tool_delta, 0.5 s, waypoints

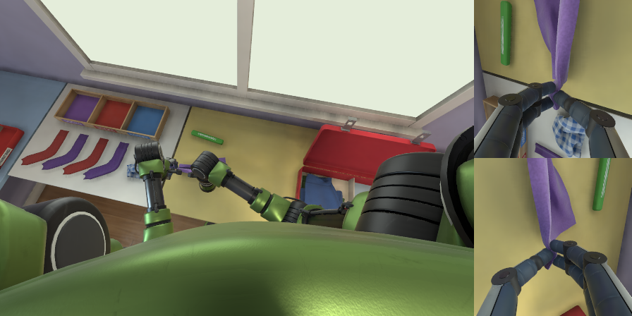R -98 853 243, 9 91 41, 19 -42 89, 0, tips 0 -8 145, 12 4 147, -12 5 147. L -289 852 284, 9 91 41, -19 42 -89, 0, tips 0 9 145, 12 -5 147, -12 -5 147. Base. Head -6 69. Camera 1001, 0 93 36, 100 0 0

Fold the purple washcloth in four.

R501527435481499501500t500525486i500481489m500481490 L500473436519500500501t500476487i500519490m500520489 B500500500 E501500
